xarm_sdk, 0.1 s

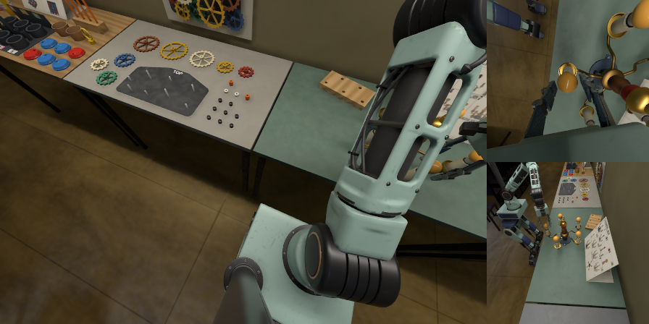R 428 -278 186, 0 1 -100, 89 46 0, 57. Base. Camera -24 161 683, 40 18 -90, 42 -91 0
arm.set_servo_cartesian([427.6, -277.7, 186.3, 179.8, -0.4, 117.5])
arm.set_gripper_position(348)
base.move(0.0, 0.0, 0.0)

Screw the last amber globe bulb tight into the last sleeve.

arm.set_servo_cartesian([427.8, -277.4, 186.4, 179.7, -0.3, 117.4])
base.move(0.1, 0.1, 0.0)
